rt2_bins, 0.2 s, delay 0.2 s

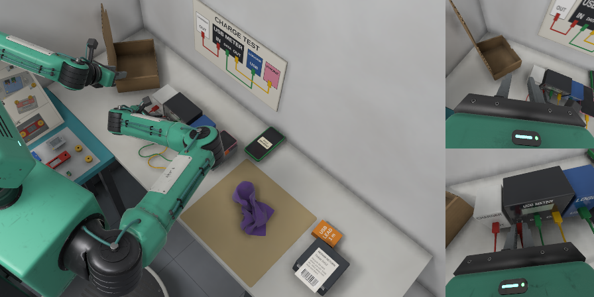R 639 83 52, 75 -18 -64, -25 -97 -1, 12. L 614 218 243, 77 0 -64, 0 -100 0, 36. Base. Camera -57 -562 1301, 47 26 -84, 51 -86 2

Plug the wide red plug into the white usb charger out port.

0 128 128 128 128 128 128 255 128 128 128 128 128 128 172 128 128 128
